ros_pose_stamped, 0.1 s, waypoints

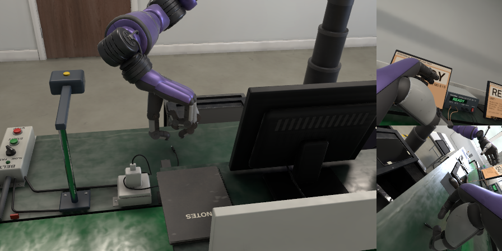R 549 -787 55, 27 2 -96, -7 100 0, 10, tips 29 57 196, 30 110 198, 11 76 130, -17 70 116, -37 68 104. L 659 75 314, 39 -84 -39, -88 -23 -41, 168, tips 26 18 216, 37 -182 218, 7 -183 219, -22 -184 213, -49 -181 180. Camera 1531 -939 780, -81 16 -56, 17 98 3
right_pose: {position: {x: 0.5492, y: -0.7870, z: 0.0546}, orientation: {x: -0.036, y: 0.990, z: 0.005, w: 0.138}}
right_gripper: {position: 0.0096}
right_thumb: {thumb_x: 0.0291, thumb_y: 0.0571, thumb_z: 0.1957}
right_index: {index_x: 0.0302, index_y: 0.1100, index_z: 0.1982}
right_middle: {middle_x: 0.0112, middle_y: 0.0759, middle_z: 0.1297}
right_ring: {ring_x: -0.0175, ring_y: 0.0702, ring_z: 0.1158}
right_little: {little_x: -0.0373, little_y: 0.0685, little_z: 0.1043}
left_pose: {position: {x: 0.6586, y: 0.0754, z: 0.3138}, orientation: {x: 0.582, y: -0.595, z: 0.523, w: 0.183}}
left_gripper: {position: 0.1680}
left_thumb: {thumb_x: 0.0262, thumb_y: 0.0185, thumb_z: 0.2162}
left_index: {index_x: 0.0369, index_y: -0.1823, index_z: 0.2183}
left_middle: {middle_x: 0.0070, middle_y: -0.1829, middle_z: 0.2193}
left_ring: {ring_x: -0.0219, ring_y: -0.1840, ring_z: 0.2127}
left_little: {little_x: -0.0491, little_y: -0.1807, little_z: 0.1800}

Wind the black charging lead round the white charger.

right_pose: {position: {x: 0.5452, y: -0.7899, z: 0.0150}, orientation: {x: -0.069, y: 0.991, z: 0.009, w: 0.117}}
right_gripper: {position: 0.0086}
right_index: {index_x: 0.0304, index_y: 0.1093, index_z: 0.1981}
right_middle: {middle_x: 0.0108, middle_y: 0.0767, middle_z: 0.1301}
right_ring: {ring_x: -0.0176, ring_y: 0.0702, ring_z: 0.1160}
right_little: {little_x: -0.0374, little_y: 0.0687, little_z: 0.1038}
left_pose: {position: {x: 0.6592, y: 0.0751, z: 0.3130}, orientation: {x: 0.583, y: -0.595, z: 0.523, w: 0.182}}
